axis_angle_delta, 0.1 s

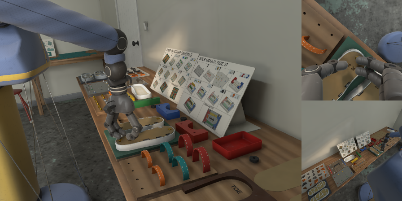R 594 -509 39, 0 0 -100, -78 62 0, 18, tips 0 -21 159, 15 19 160, -15 20 160. Base. Camera 672 -1404 474, 3 95 -32, 99 -7 -9

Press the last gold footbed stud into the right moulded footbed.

position: 0.0 0.1 -0.1; rotation: 0.23 -0.97 0.03 0.1; gripper: 1.9; thumb: 0.0 0.0 0.0; index: 0.0 0.1 0.1; middle: 0.0 -0.1 0.0
base: 0.0 0.0 0.0
